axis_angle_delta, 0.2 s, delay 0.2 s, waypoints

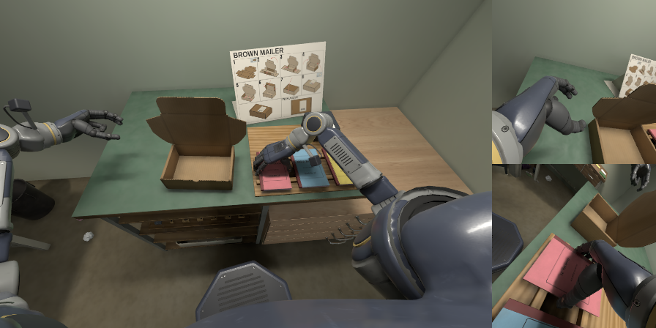R 441 -206 849, 0 -1 -100, 17 99 -1, 96, tips 16 -16 121, 21 105 124, 4 102 125, -13 102 121, -28 98 105. L 622 274 1012, 2 -82 -57, -100 -3 0, 58, tips 15 -10 124, 24 -83 125, 6 -83 125, -10 -40 66, -22 -39 60. Base. Head -14 54. Camera 104 -18 1419, 56 -14 -81, -25 -97 0

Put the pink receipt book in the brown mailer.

right position: 0.0 0.2 4.4; rotation: 0.99 -0.11 0.04 1.0; gripper: 9.0; thumb: -0.2 2.2 0.4; index: 0.0 -1.2 0.3; middle: 0.0 -0.7 0.1; ring: 0.0 -0.5 0.1; little: 0.0 0.0 0.0
left position: 0.0 0.0 0.0; rotation: 0.88 -0.24 -0.41 0.2; gripper: 5.7; thumb: 0.0 0.0 0.0; index: -0.1 0.1 0.0; middle: 0.1 0.0 0.0; ring: 0.0 0.0 -0.1; little: 0.0 0.0 0.0
base: 0.0 0.0 0.0
head: 0.1 0.0
